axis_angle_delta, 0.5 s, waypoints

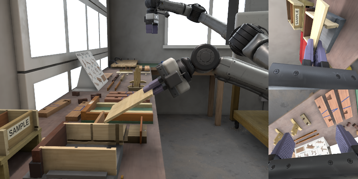R 560 -158 392, 0 0 -100, 0 100 0, 94. L 296 641 194, 81 29 -51, -49 -17 -86, 5. Base. Camera 84 1242 330, 38 -90 -20, -92 -39 0

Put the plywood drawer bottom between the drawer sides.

right position: 0.0 0.0 0.0
left position: -9.4 4.2 -6.9; rotation: 0.34 -0.94 0.00 28.8; gripper: 0.0
base: 0.0 0.0 0.0
